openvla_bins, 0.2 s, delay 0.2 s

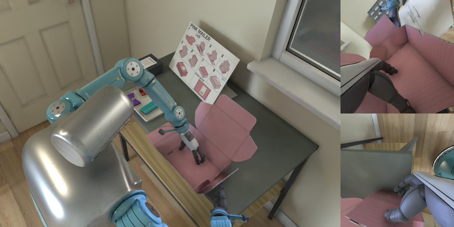R 200 310 1208, 9 -76 64, -3 64 77, 50, tips 15 14 124, 21 79 126, 4 80 125. L 90 192 1393, 3 68 74, -73 -49 48, 96, tips 15 10 123, 21 -103 125, 3 -110 124. Base. Camera 1173, 0 -67 -74

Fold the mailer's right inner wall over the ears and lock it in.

132 121 131 129 129 104 134 128 128 128 128 128 128 128 128 128 128 128 128 128 128 128 255 128 128 128 128 128 128 128 128 128 128 128 128
